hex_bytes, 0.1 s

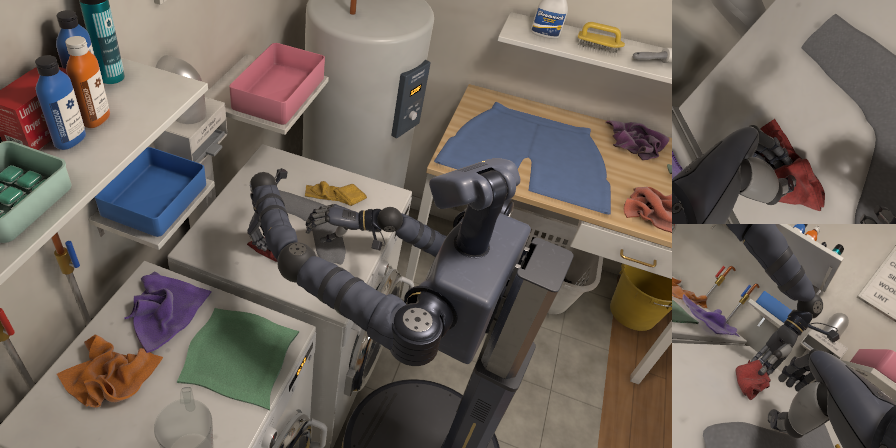R 19 1310 1254, -66 75 6, -75 -66 8, 41, tips 15 19 125, 21 75 126, 4 75 125, -13 75 122, -28 77 109. L -97 1339 1245, 54 80 -27, 72 -60 -35, 13, tips 15 -33 125, 21 -61 125, 4 -61 125, -13 -61 122, -27 -63 109. Base. Camera 2224, 4 71 70, 100 -6 0

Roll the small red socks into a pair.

85081B82881E7858B392E8008008008008008008008008008008008008008008008047F4801876803805DF2800800800800800800800800800800800800800800800800800800
